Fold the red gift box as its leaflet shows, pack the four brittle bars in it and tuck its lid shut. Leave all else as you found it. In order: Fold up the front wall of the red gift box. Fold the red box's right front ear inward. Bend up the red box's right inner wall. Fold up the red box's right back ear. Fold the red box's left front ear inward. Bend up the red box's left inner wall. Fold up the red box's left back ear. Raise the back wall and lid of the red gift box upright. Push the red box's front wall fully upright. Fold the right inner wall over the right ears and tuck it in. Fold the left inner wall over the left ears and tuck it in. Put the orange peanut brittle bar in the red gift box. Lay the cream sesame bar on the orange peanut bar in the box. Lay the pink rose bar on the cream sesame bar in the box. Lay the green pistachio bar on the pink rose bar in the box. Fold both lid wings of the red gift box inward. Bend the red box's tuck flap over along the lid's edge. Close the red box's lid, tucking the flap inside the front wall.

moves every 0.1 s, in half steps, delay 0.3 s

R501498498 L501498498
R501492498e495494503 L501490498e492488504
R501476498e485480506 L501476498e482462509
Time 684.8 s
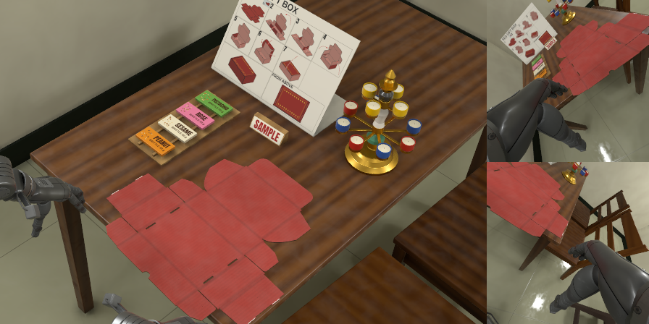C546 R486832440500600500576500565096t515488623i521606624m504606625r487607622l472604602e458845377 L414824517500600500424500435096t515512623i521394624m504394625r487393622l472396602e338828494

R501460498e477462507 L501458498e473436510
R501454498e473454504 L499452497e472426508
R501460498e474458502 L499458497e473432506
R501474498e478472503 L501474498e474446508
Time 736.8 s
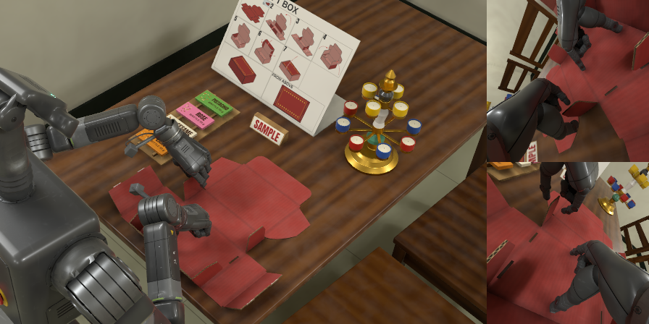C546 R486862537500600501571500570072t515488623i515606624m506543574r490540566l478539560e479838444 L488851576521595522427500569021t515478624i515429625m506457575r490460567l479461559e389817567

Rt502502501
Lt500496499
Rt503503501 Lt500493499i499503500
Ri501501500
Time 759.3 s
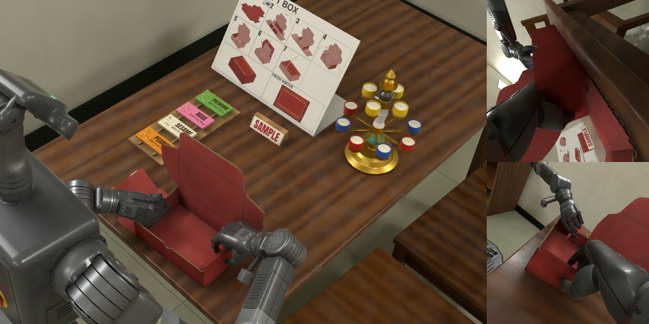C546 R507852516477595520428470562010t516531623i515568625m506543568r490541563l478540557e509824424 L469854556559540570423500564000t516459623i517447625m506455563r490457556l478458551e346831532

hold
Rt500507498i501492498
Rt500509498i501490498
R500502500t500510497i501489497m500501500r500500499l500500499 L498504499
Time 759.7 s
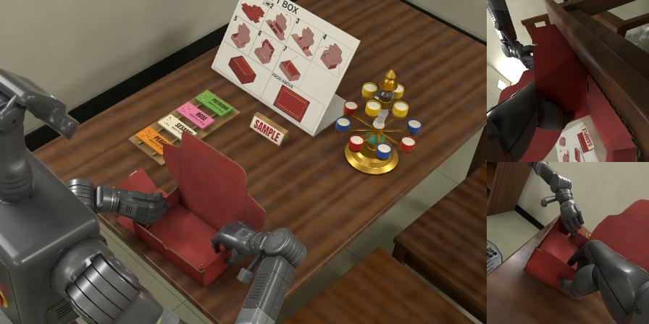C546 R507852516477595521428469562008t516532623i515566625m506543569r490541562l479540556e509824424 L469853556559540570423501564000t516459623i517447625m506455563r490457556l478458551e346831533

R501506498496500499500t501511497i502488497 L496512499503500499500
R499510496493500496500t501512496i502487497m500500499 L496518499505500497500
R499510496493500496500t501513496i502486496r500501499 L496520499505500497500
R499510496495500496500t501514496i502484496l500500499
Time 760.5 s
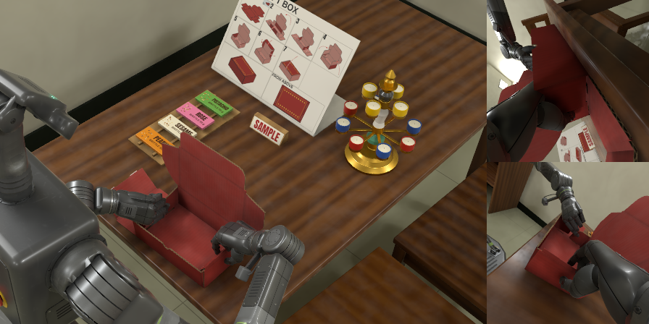C546 R507852516481596518427474563005t515534623i515565625m507544567r490542561l479540555e510824424 L469854556559539571423501564000t516459623i517447625m506455563r490457556l478458551e346832531

Rt503518493i504479493r500500499
hold
Rt503520492i504478491r500500499
Ri503476491m500500499l501500499
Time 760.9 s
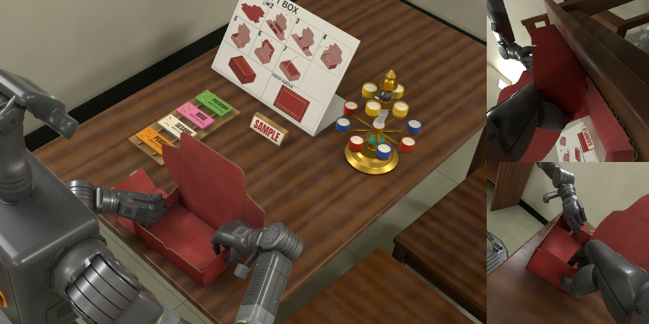C546 R507852516483597515426477564004t515535623i515564625m507544566r490542560l478541554e510823425 L469854556559540570423501564000t515459623i517447625m506455563r490457556l478458551e346832532

Rt502521491i503475490r500501499
Rt503522491r500501499
Rt504523490i505474489m500500499r500501499
hold
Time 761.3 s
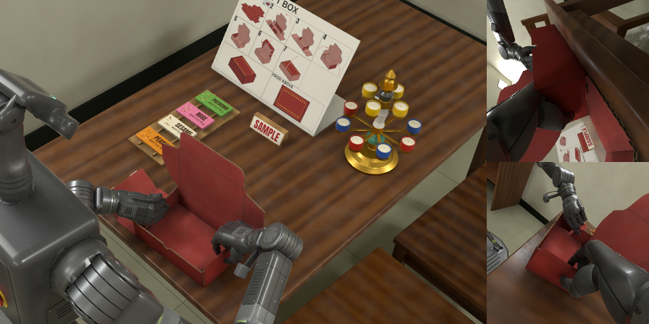C546 R507853516483597515426477564004t515535623i515563625m507545565r490542559l479541553e510823425 L469854556559540570423501564000t515459623i517447625m506455563r490457556l478458551e346832532

Rt504525489i505472488r500500499l500501499
R498506499496500499500i506471487m500500499
Rt504526488i505470486r500500499
hold
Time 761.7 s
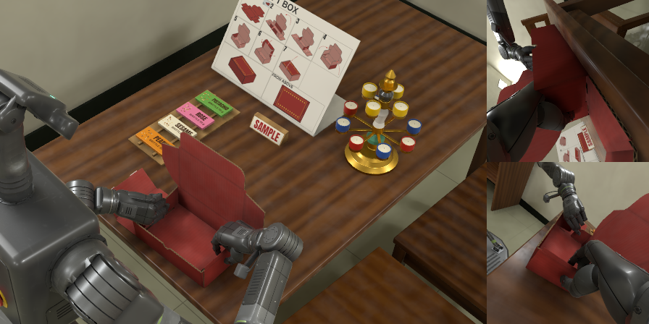C546 R507853515483597515426477564003t515536622i515563625m507545564r490543558l479541553e510823425 L469854556559540570423501564000t515459623i517447625m506455563r490457556l478458551e346832532

hold
hold
R501506496512498515500t503521491i503475489m500500499r500501499l500500499 Lt504474487i505526486
R504506493526498530500t502517493i502479492 Lt503478490i504522489
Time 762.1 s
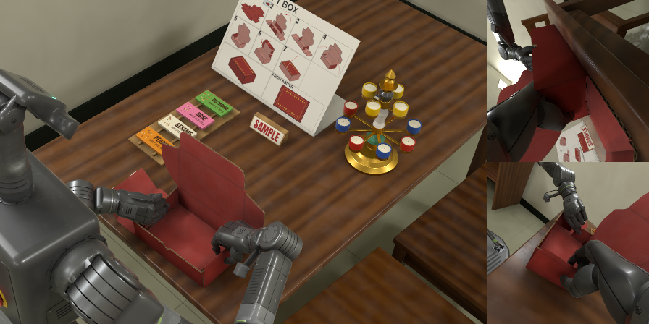C546 R507853515484598514426479564002t516537622i516563625m507545564r490542557l478542552e510823425 L469854556559540570423501564000t515459623i517447625m506455563r490457556l478458551e346832532

R504508493532500538500t500514495i499482493 L496514501t503481492i504519491
R504510495529500535500t498511496i496483493 L497512501t502483493i503517492
R504514501520500523500t500509498i501485495 Lt502485494i503515493
R501520503512500515500t501507498i501486495 Lt502486495i503514494
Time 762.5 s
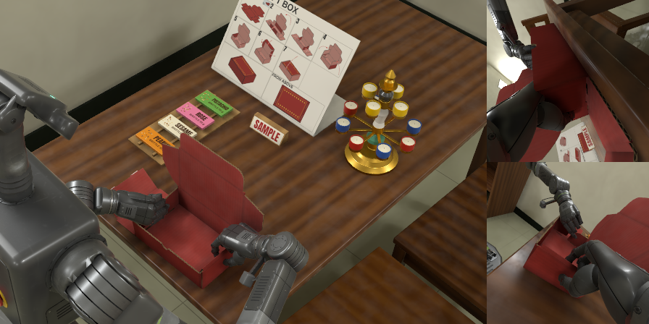C546 R507853515472593524430463561002t519537622i519563625m507545563r490543556l478542551e509824424 L469854555559540570423501564000t515459623i517447625m506455563r490457556l478458551e346832532

R501526504504500506500t501506499i501486496 L497512503505500497500t502487495
R499530504497500501500t499506499i501486496 Li500513495
R498530506490500492500i502486496
R496530507485502489500t499505499i502486496m500499499 Lt501488496i501512495
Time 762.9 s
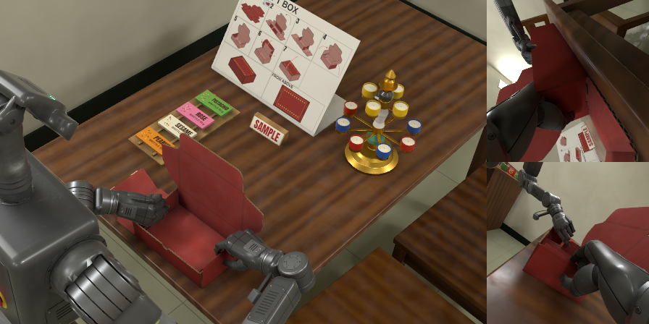C546 R508853514460584536436446554003t517537622i516565625m507546564r490543556l478542551e505827423 L469854555559539571423500564000t515459624i518447625m506455563r490457556l478458551e346832531

R496530507485502489500
R496530507485502489500i501487496
R496530507485500489500t499504499
R496530507485500489500i501489496
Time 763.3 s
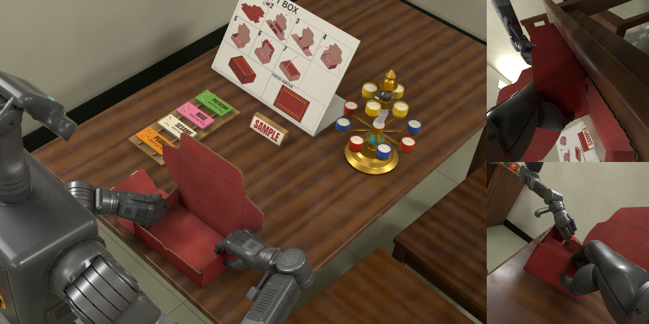C546 R508853514464588532433452557002t517538622i516565626m506546562r490543556l478542551e506827423 L469854555558539571423500564000t515460624i516447625m506455563r490457556l478458551e346832531

R496532507484500491500
R496532507485500489500
R496532507483502488500
R496530505484502486500
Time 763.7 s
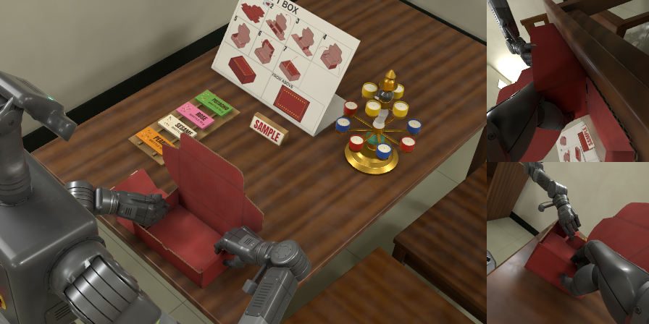C546 R508853515472592527430461559000t518538622i517559624m506546562r490543556l478542551e507825423 L469854555558539571423500564000t515460624i517447625m506455563r490457556l478458551e346832531

R496534505483502488500
R496536505482500490500i500495499
R496538505484500492500
hold
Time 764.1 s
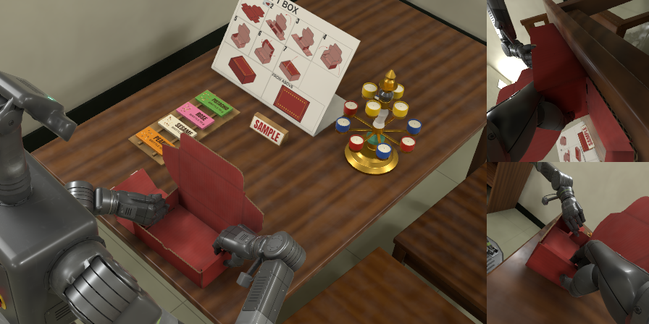C546 R507854515481596519427473563000t517537622i517558623m507546559r490543556l478542551e509824424 L469854555558539571423500564000t515460624i517447625m506455563r490457556l478458551e346832531

R499538504490500499500
R499536502492500499500i501496498
R499530502493500502500
R499522502494500504500
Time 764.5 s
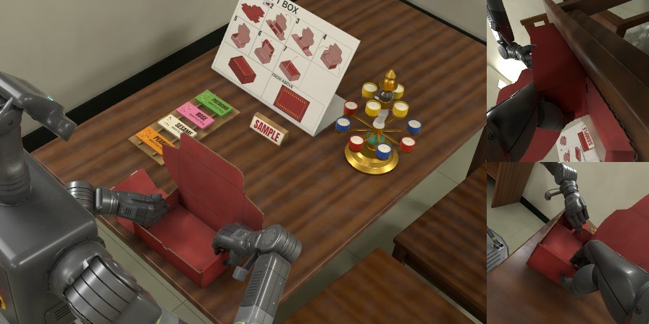C546 R507854515485598516426479563000t517537622i516557624m507545558r490543556l478542551e510823425 L469854555558539571423500563000t515460624i517447625m506455563r490457556l478458551e346832531

R499514502496500505500
R499508502499500504500t499507498i501494498
hold
hold
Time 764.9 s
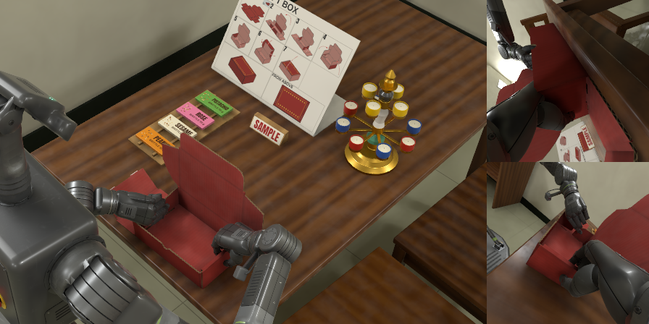C546 R507854515484598515426478563000t517537622i516557623m507545559r490543556l478542551e510823425 L469854555558540571423500563000t515460624i517447625m506455563r490457556l478458551e346832531

R497502503t499505499i500495499m500500502
R497494503t500502500i500498500m500500501
R499486504496500501500t500499500i500501500m500500499
R499476504496500499500m500500499
R499464504492500493500t500499499i500502499
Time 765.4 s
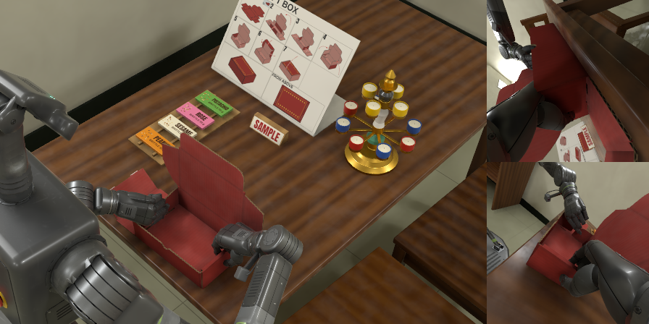C546 R507854515484597515426478563000t517537623i516558624m507545561r490543556l478542551e510823424 L469854555558539571423500564000t515460624i517447625m506455563r490457556l478458551e346832531

R497452503490500486500t500498500i500503500
R496440505485500482500t500493500i500507501m500499503r500499502l500499501
R494440506484500480500t499486501i499513501m500498507r500498503l500498504
R498458506488502485500t499487501i499512501m500497508r500497504l500499503
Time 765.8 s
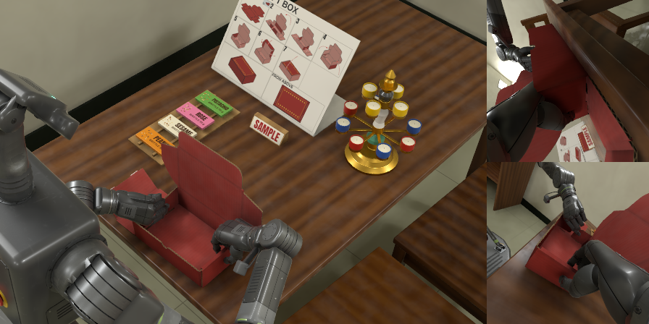C546 R507850515485598512426481564003t517534623i516559623m507545560r490543556l478542551e512822425 L469854556559539571423500564000t515460624i517447625m506455563r490457556l478458551e346832531

R499484504494500494500t499491501i499509501m500498507r500499506l501499505
Rm500500506r500500504
Rt500498501m500502505r500500504l500500503
Rt500499500i500501500l500500502
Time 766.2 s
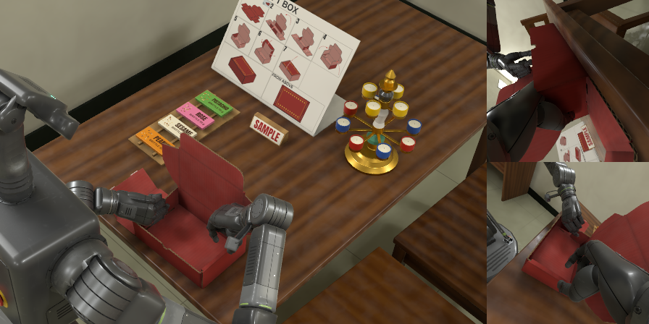C546 R507839515498600503425496566021t516521624i516573625m507542568r490541560l478540554e517817430 L469854555559539571423500564000t515460624i517447625m506455563r490457556l478458551e346832531

Rr500500502l500500502
Rr500500502
R499500504
Rm500500501
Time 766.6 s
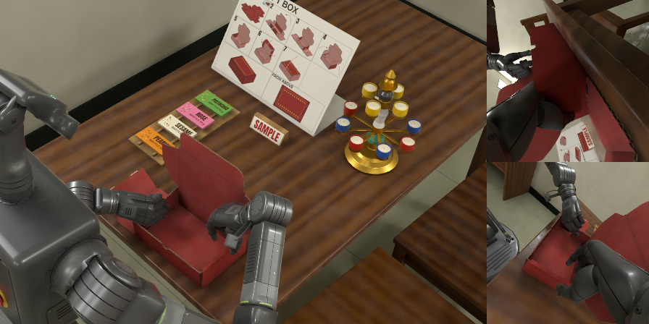C546 R507839515498600502424497565026t516518624i515575625m507543573r490541564l478540558e517817430 L469854555558539571423500564000t515460624i517447625m506455563r490457556l478458551e346832531

Rl500499501
hold
R500500500 Lt501488496i502511496
hold
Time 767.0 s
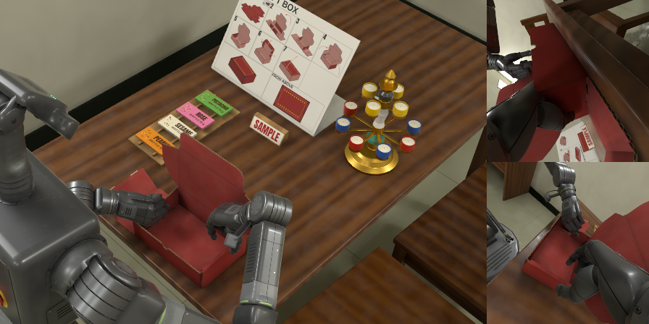C546 R507839516497600502424497565026t516518624i515576625m507544574r490541566l478539560e517817431 L469854555558540571423500564000t515460624i517447625m506455563r490457556l478458551e346832531

R485500512t500493500i500506500 L499510502500502500500t501494498i501506498
R461498534498502499500t500492500i500508500 L499508504491502508500t500501500i500501500
R439502551497504497500 L499504504485502514500i499500500
R435512556496504494500 L500496506480500516500t501502500i500499500
R445532545496502494500 L501482504477500518500t501502500i500498499
R463558528496502494500 L501470503477500518500t501503500i500497499
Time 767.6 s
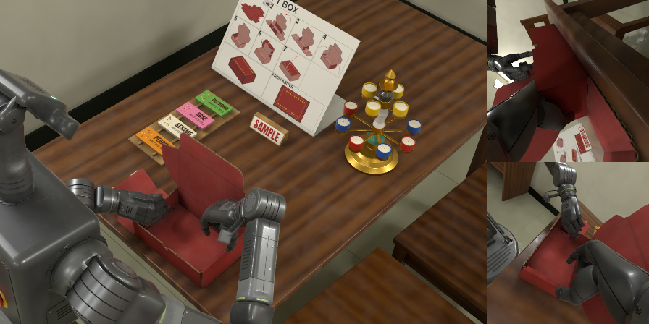C546 R502839519498600501425497566035t515512624i515582625m507544574r490541566l478539560e516818433 L469855555557545569423500564000t514461624i517445626m506455563r490457556l478458551e346831533

R480572515496500494500 L502454501474500521500t500509500i499491500m500500502r500501504l500501501
R489574509496500494500 L500438500468500527500t500514500i498486500m500501507l501502505
R494562506 L492434504461498529500t500517500i499482500m500500505r500502507l500501504
R497550503 L483448507458492526500t500515500i499485500m500500503l500501503e532478551
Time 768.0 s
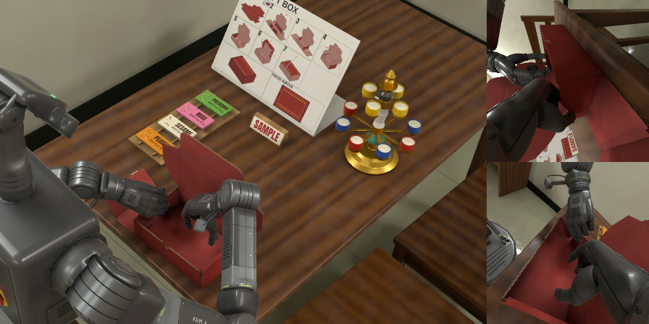C546 R492847527502600498426503567038t515511624i515583625m507544574r490541566l478539560e512820441 L468852556550561561423500564000t515464624i517443625m506455563r490457556l478458551e349829543

R500538500 L476468509456484517500m500501504r500500503l500500502e511488523
R501532498 L476482509455476508500m500501505r500500502
R499526497 L475492511457470503500m500500505r500500502l501500502
L473498512458466501500r500500502
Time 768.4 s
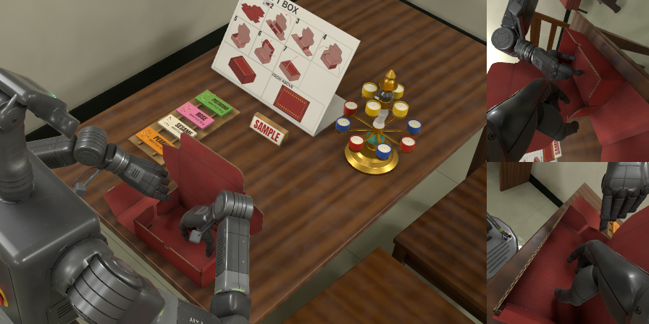C546 R491859529504600496426505567038t515511624i515583625m507544574r490541566l478539560e508823441 L466841556536583543421503561027t515482624i515424625m506456569r490460563l478460556e357824555

L470502515458466501500r500500502l500500502
Ri500503501 L467500516458468501500
Ri500504501 L467500516458468501500l500500501
Ri500505501 L465500516460466501500
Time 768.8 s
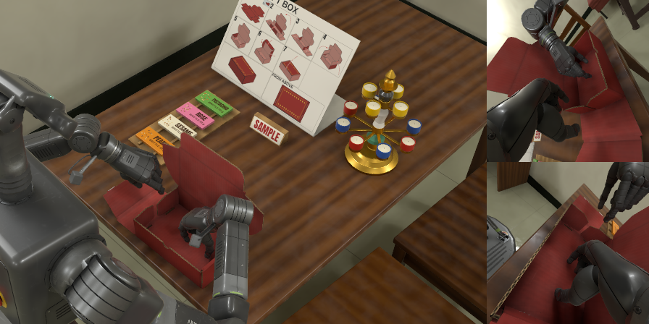C546 R491861529502600499426503567037t515511624i515581624m507544574r490541566l478539560e507824441 L460840557527593523410517540031t515485624i515422625m506456574r490459565l479460558e354823554

L467502516458466501500
Ri500506501 L467502516458466501500e470504469
Ri500506501 L469502517458468501500
Ri500507501 L470502515458468501500
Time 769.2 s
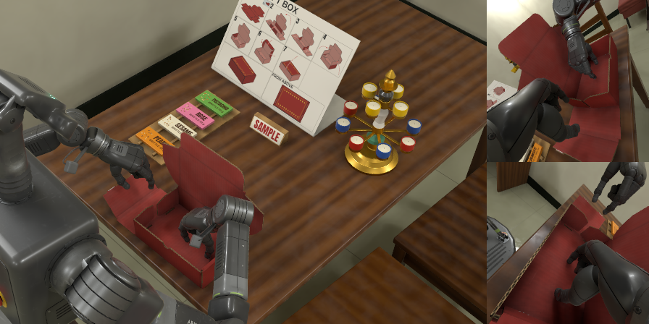C546 R491861529502600499426502567037t516510624i515581625m507544574r490541566l478539560e507824441 L452840560525597501404524513031t515485624i515422625m506456574r490459566l478460559e347823550

L466504520458470501500
R502522494i500508501 L457506528456472498500
Ri500508501 L442510542456476494500e463492465
Ri500509501 L425516560454480487500e464492463
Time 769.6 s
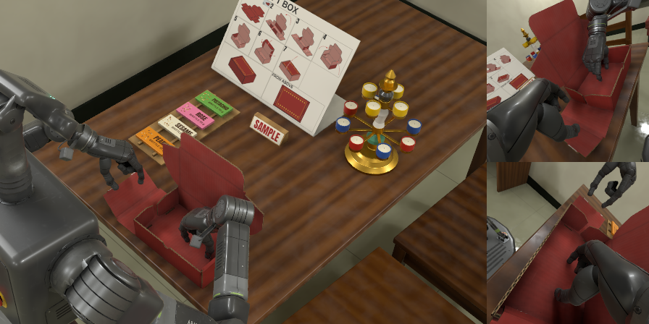C546 R491861529502600499426502567037t516510624i515581625m507544574r490541566l478539560e507824440 L446841562527594478404524484031t515485624i515422625m506456574r490459566l478460559e341823545

L429532561454482487500
L448554548456482494500
R501524496i500510500 L475576525460480508500
L498596506465478518500
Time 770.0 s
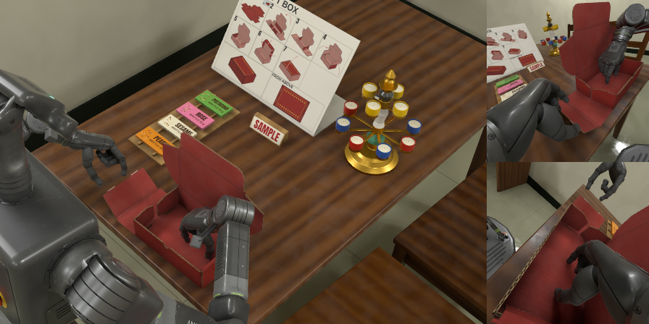C546 R491860529502600499426502567037t516510624i515581626m507544574r490541566l478539560e507824440 L434843570538581456410521462031t515485624i515422625m506456574r490459566l478460559e334822538

Ri500511500 L519584487473482518500
L535548471
Ri500511499 L544512462496498505500
Ri500512499 L547500459
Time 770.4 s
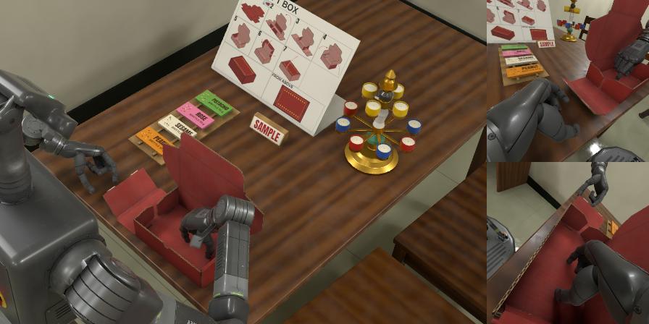C546 R491860529502600499426502567037t516510624i515581626m507544574r490541566l478539560e507824440 L429858573542569441416505446031t515485624i515422625m506456574r490459566l478460559e335824534

L540494469507506485500
L522486484518520458500
Ri500512500 L509480497532532435500
L509478503545536427500
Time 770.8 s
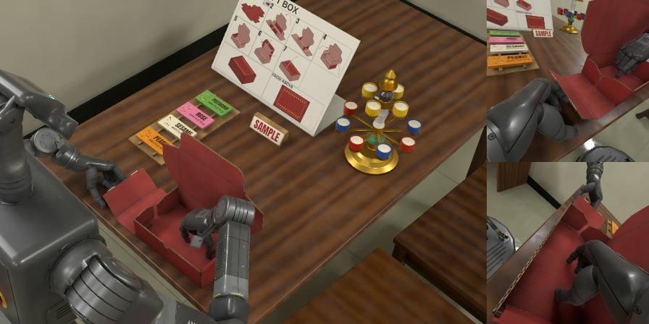C546 R491860529502600499426502567038t516510624i515582625m507544574r490541566l478539560e507824440 L437861566541568439417500445031t515485624i515422625m506456574r490459566l478460559e338827533

L518478504552540431500
L525474502556546440500i500499500
L529470501553548454500i501498501
Ri500513499 L533470496548546463500i501497501
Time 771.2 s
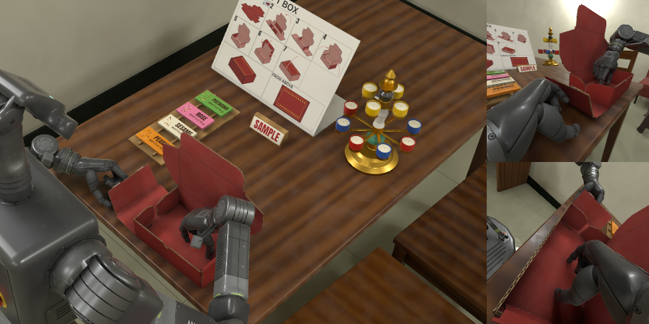C546 R491860529502600499426502567038t516510624i515582625m507544574r490541566l478539560e507824440 L440857565556561444418547468031t515485624i515422625m506456574r490459566l478460559e344832527

L534472492544540470500
L537474489539538473500i500497500
L539476485530530480500i500497500
Ri499513500 L539480479521522486500
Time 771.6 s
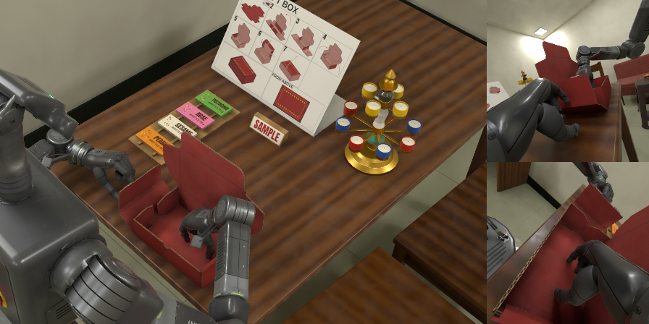C546 R491860529502600499426502567038t516510624i515583625m507544574r490541566l478539560e507824440 L446852564559562448434574513031t515485624i515422626m506456574r490459566l478460559e356835534

L538484475511512491500i500497500
L537488472
L534488473504502501500
L531486477509504505500
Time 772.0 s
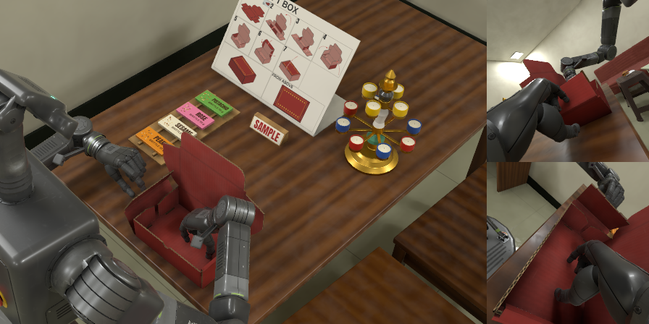C546 R491860529502600499426502567038t516510624i515583625m507544574r490541566l478539560e507824440 L453847560557564449450577540031t515485624i515421626m506456574r490459566l478460559e366835541

L530488480513504506500
Ri499513499 L530494480510502508500
L528504478506500506500i499500500
L526514479
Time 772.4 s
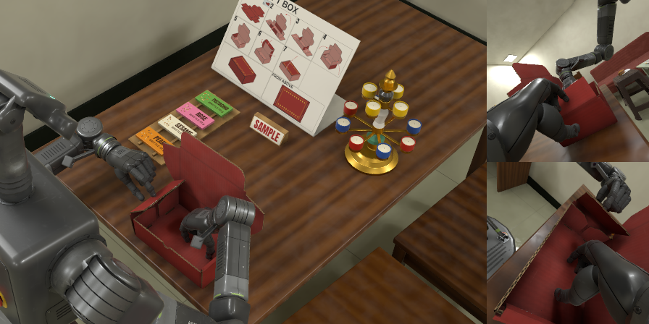C546 R491860529502600499426502567038t516510624i515583626m507544574r490541566l478539560e507824440 L459844556556567451450574544032t515485624i515420625m506456574r490459566l478460559e368835540

L520524484
L516530489i500501500
Ri500513499 L513532494
L508532496
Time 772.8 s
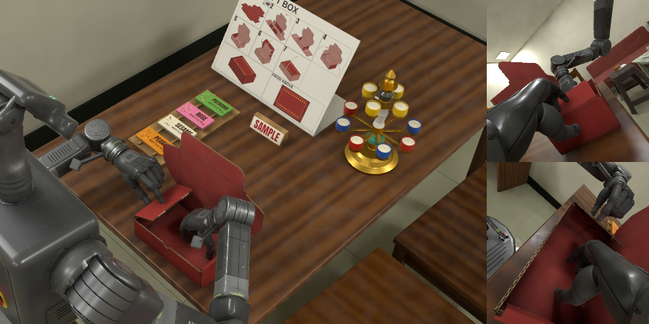C546 R491860529502600499426502567038t516510624i515583625m507544574r490541566l478539560e507824440 L464846551553571453447571547032t515485624i514420625m506456574r490459566l478460559e370836540

L505526497i501502500
hold
hold
Li500503500
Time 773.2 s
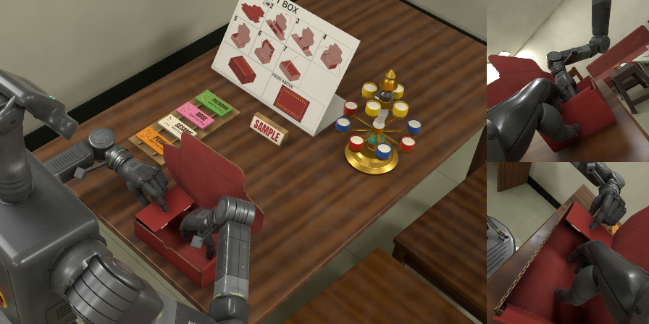C546 R491861529502600499426502567038t516510624i515583625m507544574r490541566l478539560e507824440 L466851550554570453448571547032t515485624i515420625m506456574r490459566l478460559e372837538

Ri500514500 Lm500501501
L505514497t501495500i501507500
L507516498503502505500t501492500i501508500m500501500r500500498l501500499
L509518499505502510500m500501499
L509516499510500514500i500506499m500501499r500500497l501500498
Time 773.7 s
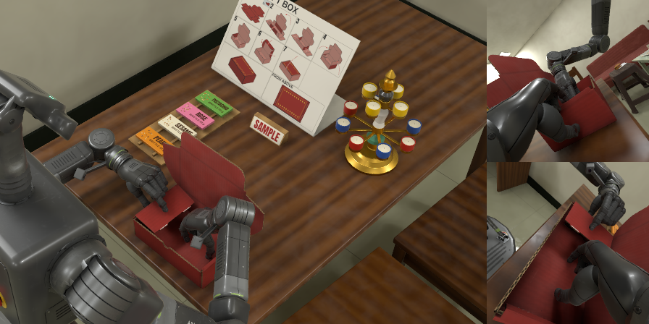C546 R491861529502600499426502567038t516510624i515583625m507544574r490541566l478539560e507824440 L466851550554570454448571547032t515485624i515420625m506456573r490459566l478460559e372837538

L507514498513500519500l500500499
L504512499514500521500t500494499
L504512499514500521500t499492499i500506500
L502512501516500520500t500492499m500501502
